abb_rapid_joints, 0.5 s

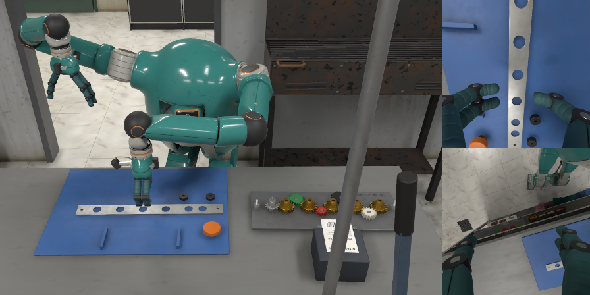R joints 138 111 -72 131 128 -108 -33, 301 -319 211, 0 0 -100, 0 100 0, 126, tips 0 -75 146, 12 74 147, -12 74 147. L joints 113 39 -65 84 -89 99 -96, 536 21 63, 1 0 -100, -97 -25 -1, 48, tips 0 33 129, 12 -32 130, -12 -32 131. Torso joints 387. Base. Camera 1439 471 902, -80 -21 -56, -25 97 0
T_ROB_R: MoveAbsJ [138.4,110.9,-72.0,131.1,128.5,-108.2,-33.2], vmax, fine, tool0;
T_ROB_R: g_MoveTo 126.1;
T_ROB_R: Set_thumb [0.0,-74.9,145.6];
T_ROB_R: Set_index [11.5,73.7,146.7];
T_ROB_R: Set_middle [-11.5,73.7,146.7];
T_ROB_L: MoveAbsJ [113.5,39.1,-65.3,84.0,-89.0,99.2,-95.9], vmax, fine, tool0;
T_ROB_L: g_MoveTo 47.9;
T_ROB_L: Set_thumb [0.0,33.1,129.4];
T_ROB_L: Set_index [11.5,-32.1,130.4];
T_ROB_L: Set_middle [-11.5,-31.6,130.5];
Set_torso [387.1];
Set_base [0.0,0.0,0.0];

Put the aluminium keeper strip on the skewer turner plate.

T_ROB_R: MoveAbsJ [138.3,110.9,-72.0,131.1,128.5,-108.2,-33.3], vmax, fine, tool0;
T_ROB_R: Set_index [11.5,73.6,146.8];
T_ROB_R: Set_middle [-11.5,73.6,146.8];
T_ROB_L: MoveAbsJ [112.8,39.0,-65.6,84.2,-89.5,98.8,-96.0], vmax, fine, tool0;
T_ROB_L: g_MoveTo 48.2;
T_ROB_L: Set_thumb [0.0,33.4,130.0];
T_ROB_L: Set_index [11.5,-32.2,130.3];
T_ROB_L: Set_middle [-11.5,-32.1,129.7];
Set_base [0.0,0.1,0.0];
